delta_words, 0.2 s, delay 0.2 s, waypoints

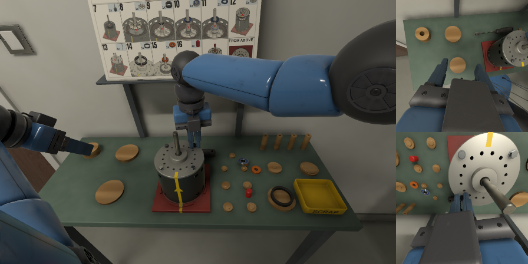R -29 374 405, 0 100 0, -99 0 -14, 9. L -321 304 332, 20 82 54, 94 0 -34, 66. Base. Camera 1314, -3 64 77, 100 5 0

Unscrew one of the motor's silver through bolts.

R down 1 ccw 23 open 9 L up 1 B500500500
